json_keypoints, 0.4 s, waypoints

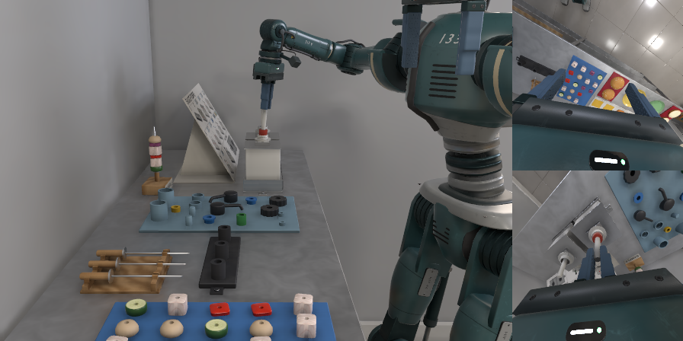R 332 -472 1120, 10 -2 -99, 66 75 5, 11. L 351 348 1294, 0 0 -100, 0 100 0, 110. Base. Camera 763 942 1341, -26 -93 -27, -96 27 0
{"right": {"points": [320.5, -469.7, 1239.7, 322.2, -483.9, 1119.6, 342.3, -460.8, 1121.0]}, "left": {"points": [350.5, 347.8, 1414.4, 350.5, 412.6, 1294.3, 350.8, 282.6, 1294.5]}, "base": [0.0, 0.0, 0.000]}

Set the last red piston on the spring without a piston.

{"right": {"points": [340.7, -474.6, 1234.5, 332.5, -485.1, 1114.4, 350.8, -464.0, 1114.6]}, "left": {"points": [351.1, 347.4, 1413.9, 351.0, 412.1, 1293.8, 351.3, 282.1, 1294.1]}, "base": [0.1, 0.2, 0.000]}
